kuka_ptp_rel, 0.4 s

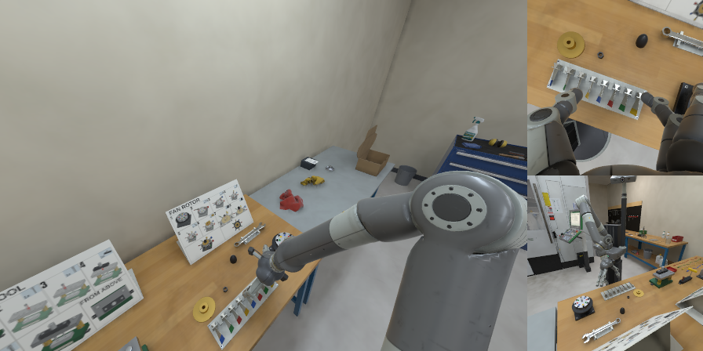R joints 27 30 58 140 148 -7 -105, 402 281 144, 12 46 -88, 96 -28 -1, 102, tips 0 -69 176, 30 125 157, 0 57 178, -30 125 157. Torso joints 848. Base. Camera 28 174 878, 82 17 -54, 20 -98 0

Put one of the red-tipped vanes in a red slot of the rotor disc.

PTP_REL {A1 -19.69, A2 -0.01, A3 -12.02, A4 -7.60, A5 -2.31, A6 -15.88, A7 24.62}
GRIP(71.1)
SET_thumb({thumb_x 0.0, thumb_y 10.9, thumb_z -0.5})
SET_middle({middle_x 0.0, middle_y -14.3, middle_z 0.0})
